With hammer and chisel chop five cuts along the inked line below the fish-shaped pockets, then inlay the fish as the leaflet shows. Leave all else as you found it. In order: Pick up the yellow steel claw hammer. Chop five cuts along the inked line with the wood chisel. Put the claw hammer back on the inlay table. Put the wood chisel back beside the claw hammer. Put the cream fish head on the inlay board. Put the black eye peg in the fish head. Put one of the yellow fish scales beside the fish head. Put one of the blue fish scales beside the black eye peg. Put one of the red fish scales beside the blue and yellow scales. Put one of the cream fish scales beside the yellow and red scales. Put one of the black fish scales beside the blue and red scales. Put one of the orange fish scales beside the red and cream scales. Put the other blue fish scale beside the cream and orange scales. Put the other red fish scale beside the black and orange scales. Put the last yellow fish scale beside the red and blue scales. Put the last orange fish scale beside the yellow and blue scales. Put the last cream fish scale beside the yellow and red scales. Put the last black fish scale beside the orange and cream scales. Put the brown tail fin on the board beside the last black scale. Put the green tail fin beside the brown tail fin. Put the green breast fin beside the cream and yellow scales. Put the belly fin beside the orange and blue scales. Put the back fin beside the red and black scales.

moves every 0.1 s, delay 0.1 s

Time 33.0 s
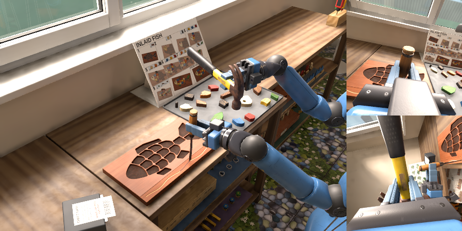C537 R542642489414500450501600499027e654693514 L516675472424513564565499576026e629708421

R481458500493512500500 L501501499
R478469500492514500500 L500501500
R477479500492515499500 L500501500
R477485500492515499500 L501501500
R478489500492515500500
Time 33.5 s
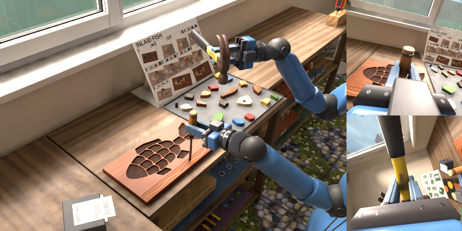C537 R531621489404497472501599486027e643681507 L516676472424513564565499576026e629708421

R478492500492515500500 L501502500
R478495501493515499500
R479497501493514499500
R481499500493513500500
R484500499495511500500
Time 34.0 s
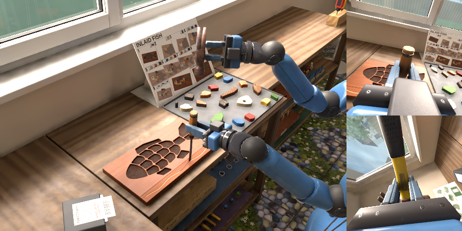C537 R518617490400497502497596472027e637671498 L516676472424512564565499576026e629708421

R491499499497506500500
hold
hold
hold
hold
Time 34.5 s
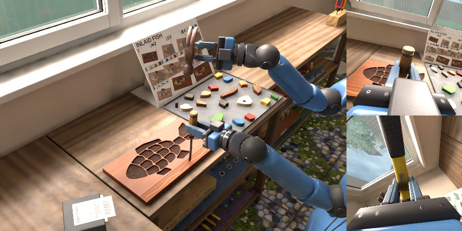C537 R514617489401498512494594467027e635667494 L516676472424512564565499576026e629708421

R500499500
R500500500
R500500500
R500499500
hold
hold
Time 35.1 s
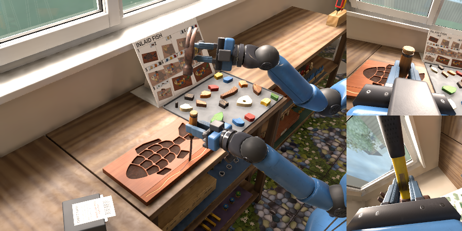C537 R513618489401498512494594467027e635667494 L516676472424512564565499576026e629708421

R510554495518500497500
R520611490537500493500
R513576493523500496500
R494460503487500504500
R483408507471500506500
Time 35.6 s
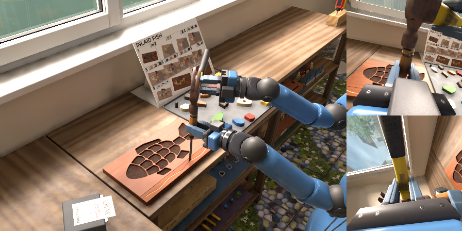C537 R518644487401500512499600494027e646683495 L516676472424512564565500576026e629708421

R498476501495500501500
R516582493527500494500
R512572495521500496500
R494464503488500503500
R484409506471500505500
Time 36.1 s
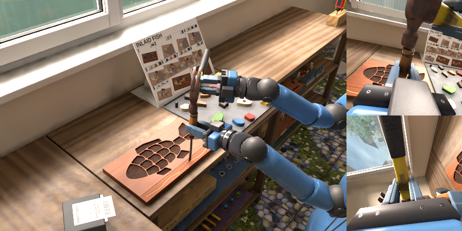C537 R518644488401499512499600495027e646683495 L516676472424512564564500576026e629708421

R498478500494500501500
R515583493527500494500
R511573495522500496500
R494465504488500504500
R484410507471499504500
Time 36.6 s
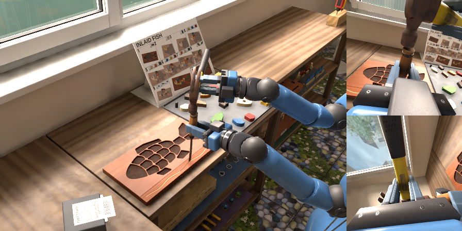C537 R518644487401499512498600495027e646683495 L516676472424512564564500576026e629708421

R498478500494499501500
R515582492527500495500
R512574495521501496500
R494465504488500503500
R484410507471499503500
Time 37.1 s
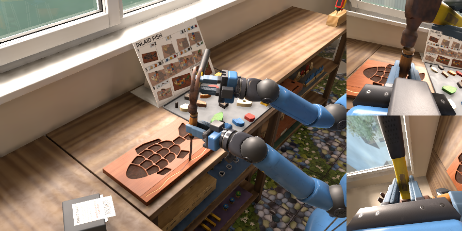C537 R518644487401499513498600494027e647683495 L516676472424512564564500577026e629708421

R498478500495500501500
R515583492527500494500
R512574495521500495500
R494464505487500504500
R484409507471500506500
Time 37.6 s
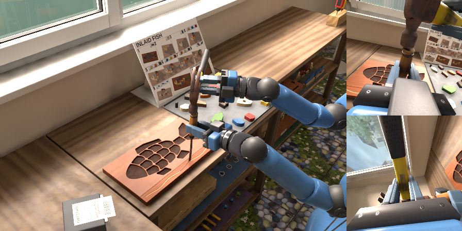C537 R518644487401500512499600494027e646683495 L516676472424512564565500576026e629708421

R498478500495500501500
R515583492527500494500
R511573496521500496500
R494464504488500503500
R483400508468499505500
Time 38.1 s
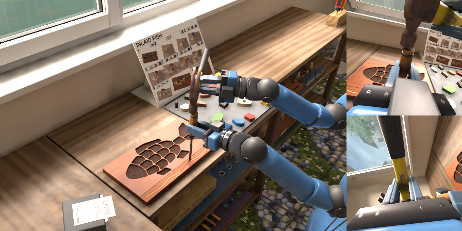C537 R518644487401499512499600495027e646683495 L516676472424512564565500576026e629708421

R489422505476499505500
R497475502492500502500
hold
hold
hold
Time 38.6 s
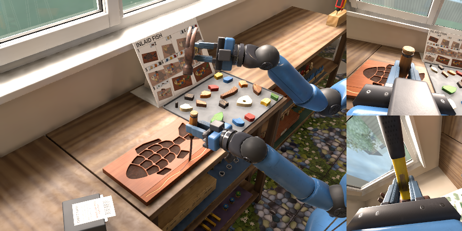C537 R513618489401498512494594467027e635667494 L516676472424512564565500576026e629708421

hold
R510555495518500497500
R520612491536500493500
R513577495
R494461504488500503500
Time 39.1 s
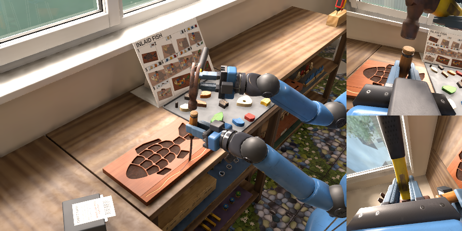C537 R519646487401500512500600499027e645681495 L516676472424512564565499576027e629708421

R483408507471500506500
R498476501494500502500
R515582493526500494500
R511573495521500496500
R494465504488500503500
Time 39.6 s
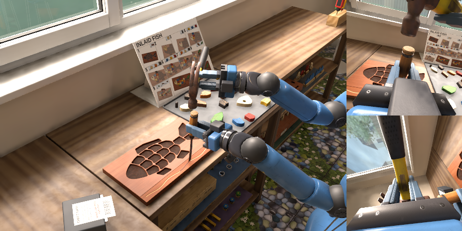C537 R519646487401500512500600498027e644681495 L516676471424512564564499576026e629708421

R484410507472500504500
R498477500495500501500
R515584492526500494500
R512573495521500496500
R494465504488500503500
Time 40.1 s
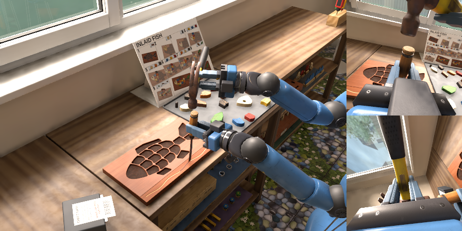C537 R519646487401500512500600498027e644681495 L516676471424512564564499576026e629708421

R484410507472499504500
R498478500495499501500
R515584493526500494500
R511573495521500496500
R494465504488500503500
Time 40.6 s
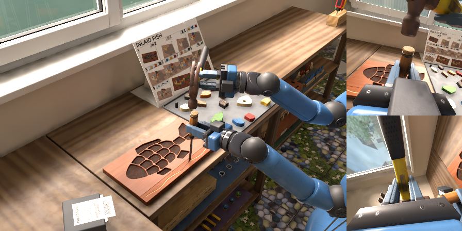C537 R519646487401500512500600498027e644681495 L516676471424512564565499576026e629708421

R484410507472500505500
R498478500495500501500
R515583492526500494500
R511573495521500496500
R494466504488500503500
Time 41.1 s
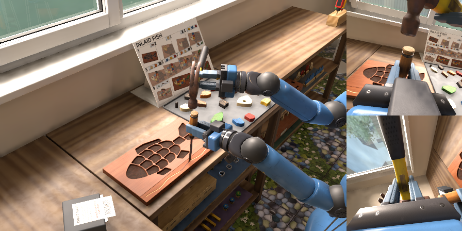C537 R519646487401501512500600498027e644681495 L516676471424512564565499576026e629708421

R484410507471500506500
R498478500495500502500
R515583493527500494500
R512574495521500495500
R494466504488500503500
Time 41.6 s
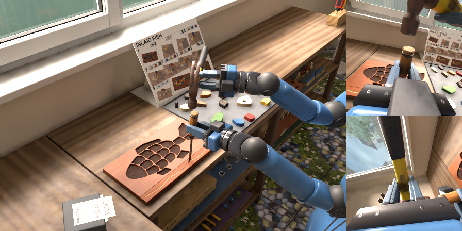C537 R519646487401501512501600498027e644681495 L516676471424512564565499576026e629708421

R483400508469500506500
R489422505477500505500 L500498500
R497475501 L500495499500499500500
R498500499 L496494496499494500500
R498499497500500501500 L494495493500489500500
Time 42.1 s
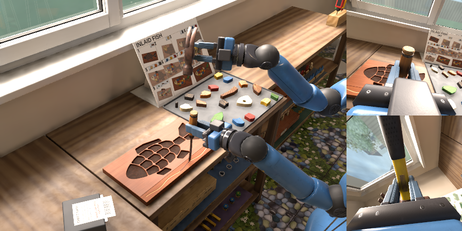C537 R513618489401498512494594468027e635667494 L516675471423513563563499578026e629708421

R499498496 L497498493500491500500
R499498495 L500502496
R499498496 L501504499500499500500
R499498498 L501504500
L501502500
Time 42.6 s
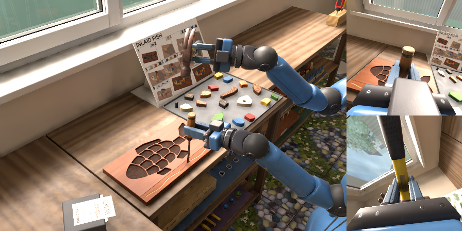C537 R512618488401498512494594468027e634665493 L514676469417513554555500584026e630709422

hold
L500502500
hold
R502508499503500500500
R510555495518500497500
R519606491534500494500
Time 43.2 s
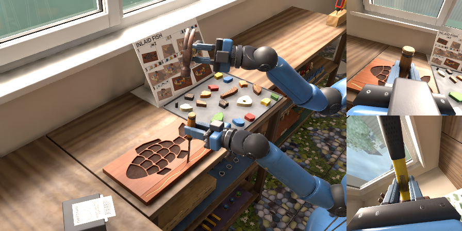C537 R512619487401498512494595469027e635666493 L514676469417513554555500584026e630709422

R513570495521500496500
R494461504487500503500
R483407507471499503500
R498476500494500501500
R515582492526500495500
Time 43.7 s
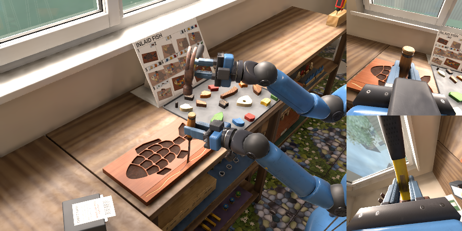C537 R513625487401498512495597476027e637670494 L514676469417514554555500584026e630709422

R511573495521500496500
R494464504488500503500
R484408507471499505500
R498477500494500502500
R515583492526500495500
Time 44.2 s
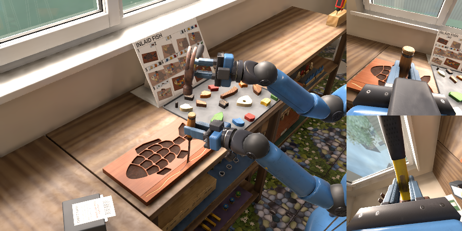C537 R513625487401498512495597476027e637670494 L514676469417514554555500584026e630709422

R512574495
R494463504488500503500
R484409507471500505500
R498477500494500501500
R515583492526500494500
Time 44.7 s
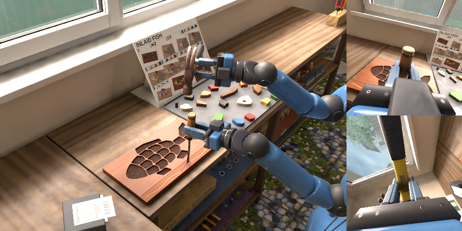C537 R513625487401498512495597476027e637670494 L514676469417514554555500584026e630709422

R511574495521500496500
R494464504488500504500
R484410507472500505500
R498478500495500501500
R515583492526500494500
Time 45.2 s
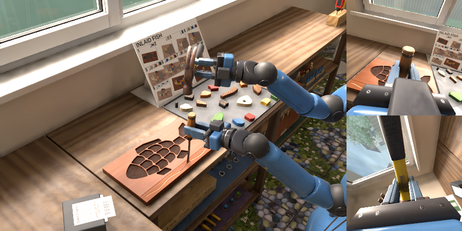C537 R513625487401498513494597476027e637670494 L514676469417514554555500584026e630709422

R512574495521500495500
R494466504488500503500
R484410506471499504500
R499478500495499501500
R515583492527500494500
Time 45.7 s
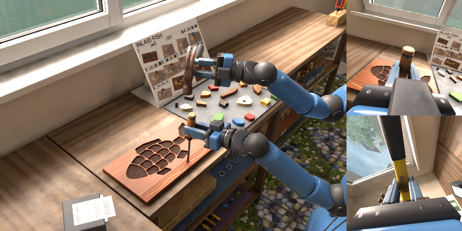C537 R513625487401498513495597475027e637670494 L514676469417514554555500584026e630709422

R511574495521500496500
R494466503488500503500
R483401508468500506500
R489421505476500505500
R497475501
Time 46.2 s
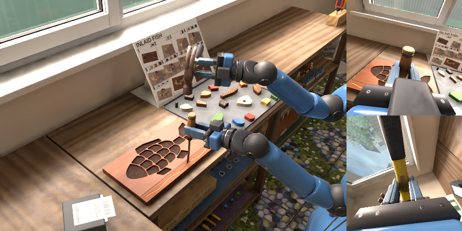C537 R513624487401498512495596474027e636669494 L514676469417514554555500584026e630709422

hold
R500499501
R502507499503500500500
R510555494518500497500
R518607490534500494500
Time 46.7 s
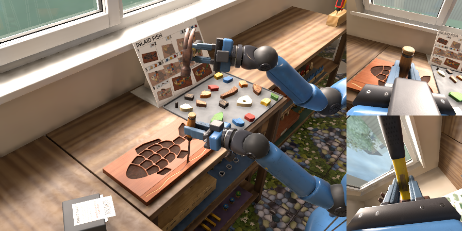C537 R512619488401498512494595469027e635666494 L514676469417513554555500584026e630709422

R511572494521500496500
R494462503487500503500
R484409507472500505500
R498476500495500501500
R515581492526500495500
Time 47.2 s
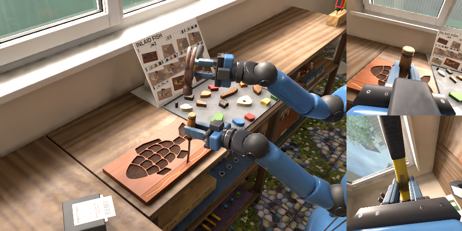C537 R513626487401498512495597476027e637670494 L514676469417514554555500584026e630709422

R511572495521500496500
R493464504488500503500
R483409507471499504500
R498476500494499501500
R516582492526500495500
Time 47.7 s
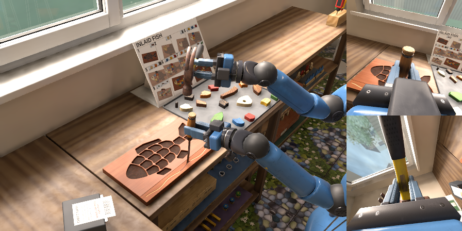C537 R513625487401498512496597476027e637670494 L514676469417514554555500584026e630709422

R512573495
R493464504488500503500
R483410507471499504500
R498478500494500501500
R516583492526500495500
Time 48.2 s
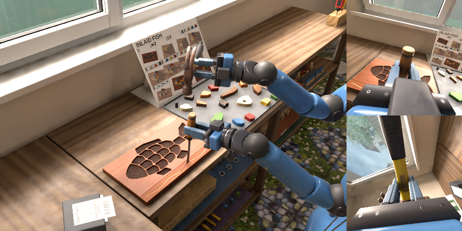C537 R513625487401498512495597476027e637670494 L514676469417514554555500584026e630709422

R512574495521500496500
R494465504488500503500
R484410507472500504500
R498478500495500501500
R515583491526500495500
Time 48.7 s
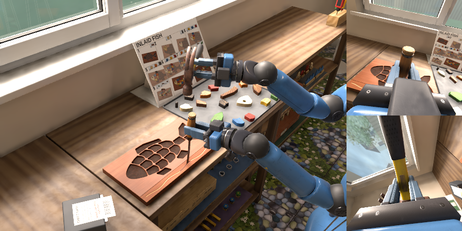C537 R513625487401499512496597476027e637670494 L514676469417514554555500584026e630709422

R512574494521500496500
R494465504488500503500
R484409507471499504500
R498478500495499501500
R515584492527500495500
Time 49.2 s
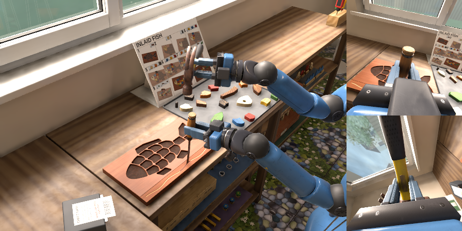C537 R513625487401498512495597476027e637670494 L514676469417514554555500584026e630709422

R511574495521500496500
R494464503487500503500
R483400508468500505500 L500501500
R489421505477500504500 L500498500
R497474501492500501500 L500495499
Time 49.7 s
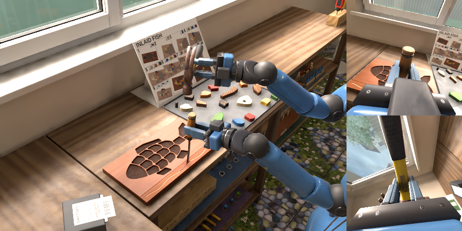C537 R513624487401498512495596474027e636669494 L514676469417514554555500584026e630709422

R498501499 L497494496500498500500
R498499497 L495496492499495499500
R498498495 L496499493
R499497495 L499501497
R499498496 L501503499
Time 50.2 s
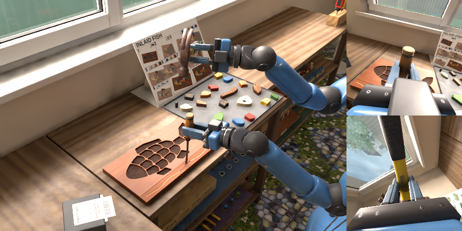C537 R510618486401499513495594467027e634664493 L512675467415515551551500586026e629708422

R499498497 L501504500
hold
hold
hold
hold
R510552496517500498500
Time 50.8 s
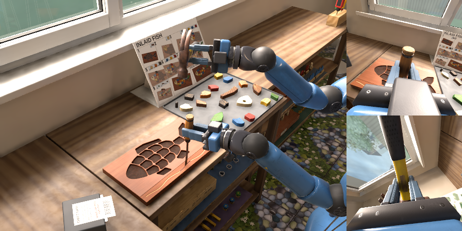C537 R510618485401499513495594468027e633663492 L512676466415515551551500586026e630708422

R520607492535500495500
R514582495524500496500
R496470504490500502500
R484407508471500505500
R496465502491500502500
